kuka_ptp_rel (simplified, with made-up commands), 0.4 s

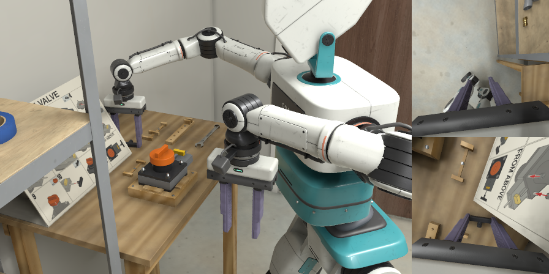R joints 108 63 -122 72 103 -78 120, 497 -501 15, 0 0 -100, 91 -42 0, 63. L joints 143 56 -122 127 -59 86 -64, 330 230 168, 0 0 -100, 81 -58 0, 50. Torso joints 321. Base. Camera 583 1008 804, -20 -86 -46, -97 24 -2

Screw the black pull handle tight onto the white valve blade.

R: PTP_REL {A1 8.07, A2 4.37, A3 -1.18, A4 9.68, A5 -1.79, A6 -5.01, A7 4.93}
R: GRIP(52.5)
L: PTP_REL {A1 0.02, A2 0.04, A3 -0.01, A4 0.14, A5 -0.04, A6 -0.05, A7 0.09}
